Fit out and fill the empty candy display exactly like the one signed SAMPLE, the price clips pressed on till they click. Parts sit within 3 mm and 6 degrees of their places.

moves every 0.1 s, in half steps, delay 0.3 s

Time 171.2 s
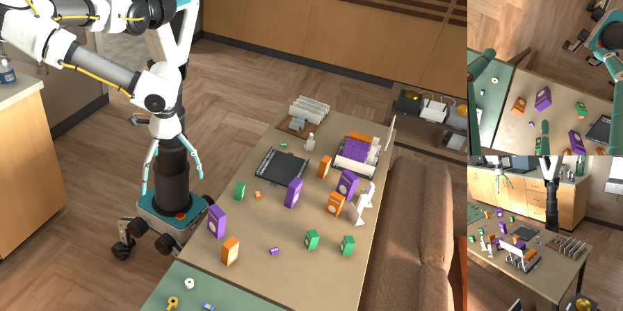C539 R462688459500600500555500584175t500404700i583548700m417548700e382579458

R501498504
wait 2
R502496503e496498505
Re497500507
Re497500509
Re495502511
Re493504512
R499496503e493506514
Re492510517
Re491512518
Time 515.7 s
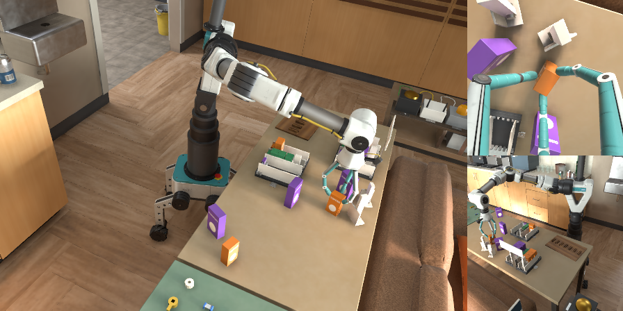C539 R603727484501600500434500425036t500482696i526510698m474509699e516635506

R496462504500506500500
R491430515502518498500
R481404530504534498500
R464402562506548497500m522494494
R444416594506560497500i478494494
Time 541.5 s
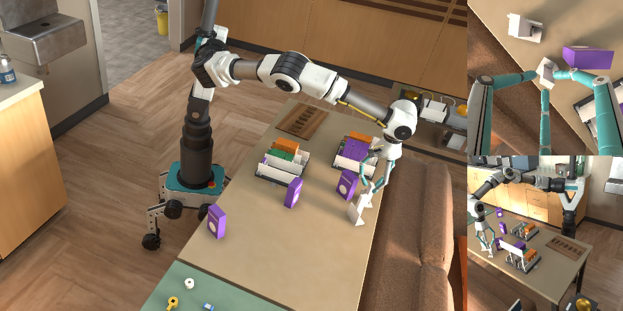C539 R635723494500600500502500600032t500478700i519511699m481511699e548629514

Rt500512495i485491493m515491493
Rt500518492i476486488m524486488
R498488502t500519492i475486488m525486488
R498474502500498500500t500516494m524488489
R498442502502490500500i475488489m524488489
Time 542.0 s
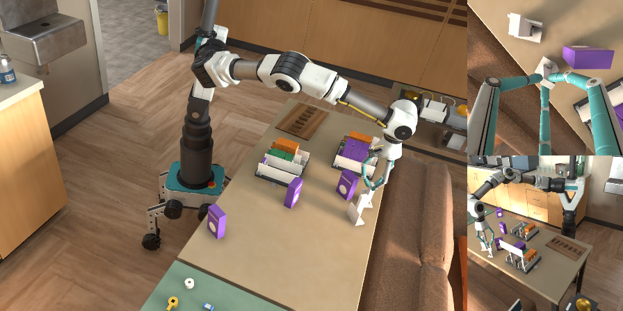C539 R635723494500600500502500600009t500490698i510505699m490505699e548629514

R496406502502480500500m525488489
R494372503504468500500
R492350505506458499500
R474360523506452499500
R441396552508448499500
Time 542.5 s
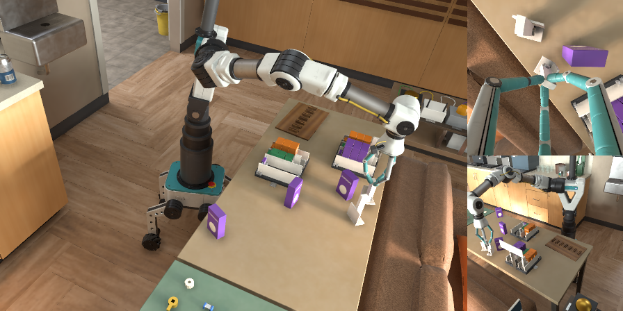C539 R635715494500600500496500600007t500492697i510505698m490505698e547626515

R407438580508444499500e404444463
R383470598508442497500e384454447
R376486607508440497500t500514495i474488488m526489488
R377494613510438497500
R375496613510440497500
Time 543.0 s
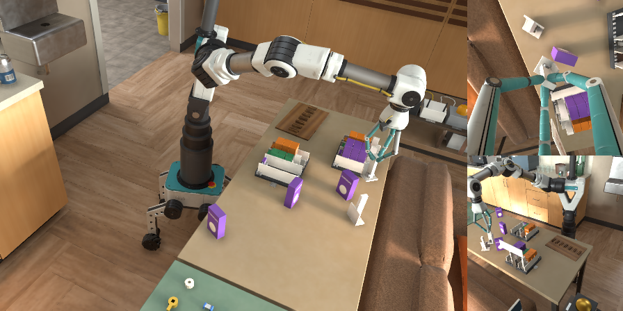C539 R626694502500600505464495593007t500492697i510505698m490505698e534615512

R375496613510440495500
R374498611510442495500
R375498613510444495500
R387518600508448497500
R411550579508454497500e454550458
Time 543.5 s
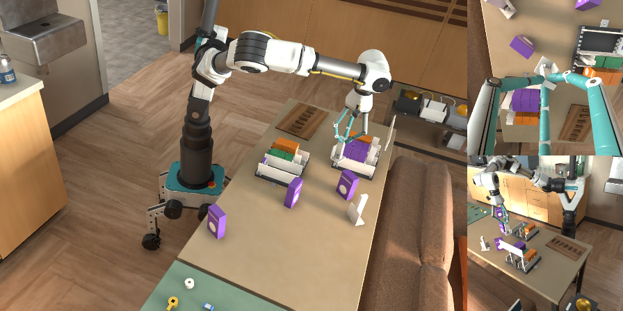C539 R603693523500600510431493572007t500492697i510505698m491505698e512612503

R441574552506462497500t500513495i473489488m527490488e478556462
R469576529506474497500
R485556514
R493530507
R496512502500498500500
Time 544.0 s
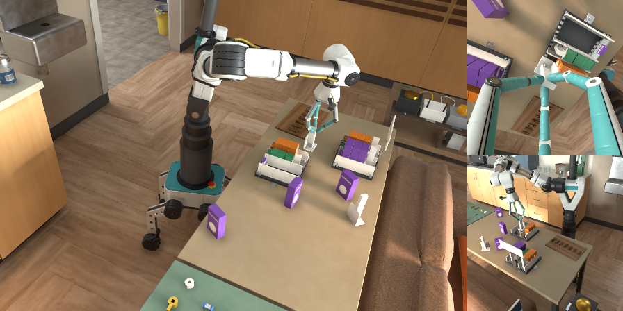C539 R585701539499599514411493546007t500492697i510505698m491505698e502620496

hold
hold
Ri472490488
hold
R495502507500498502500
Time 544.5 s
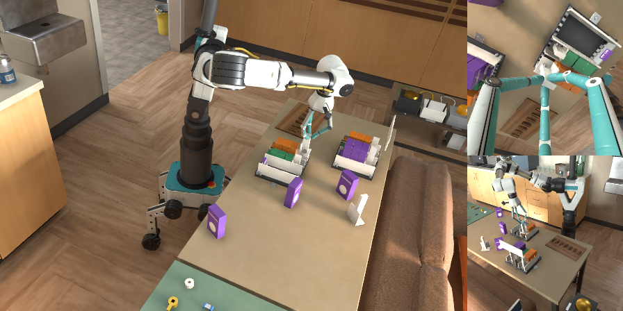C539 R584706539499599515410493542007t500492697i510505698m491505698e502622495

R489510509500496504500
R487516511
R487516509t500512496i472490487m528491487
R488512505
R490506499
